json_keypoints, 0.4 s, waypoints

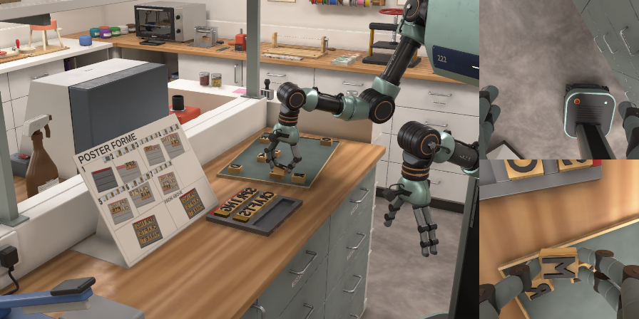R 524 -295 74, 6 -10 -99, 49 -87 12, 37, tips 0 -28 145, 12 27 146, -12 27 146. L 497 282 106, 0 0 -100, 0 -100 0, 126, tips 0 75 145, 12 -74 147, -12 -74 147. Base. Camera 1349 1234 760, -38 -85 -36, -91 41 0
{"right": {"points": [517.1, -283.3, 192.8, 510.0, -270.5, 70.3, 538.0, -320.2, 76.9], "thumb": [0.0, -27.7, 145.1], "index": [11.5, 26.9, 146.1], "middle": [-11.5, 26.8, 146.4]}, "left": {"points": [497.5, 282.3, 226.4, 497.3, 209.2, 106.5, 497.3, 355.3, 106.4], "thumb": [0.0, 75.1, 145.4], "index": [11.5, -74.1, 146.5], "middle": [-11.5, -74.1, 146.5]}, "base": [0.0, 0.0, 0.000]}

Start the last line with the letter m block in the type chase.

{"right": {"points": [519.7, -275.1, 191.7, 516.5, -269.0, 70.0, 537.3, -306.0, 75.1], "thumb": [0.0, -18.0, 142.9], "index": [11.5, 19.2, 144.2], "middle": [-11.5, 19.5, 144.9]}, "left": {"points": [497.6, 282.0, 226.6, 497.2, 208.9, 106.6, 497.2, 355.0, 106.5]}, "base": [0.1, 0.1, 0.000]}
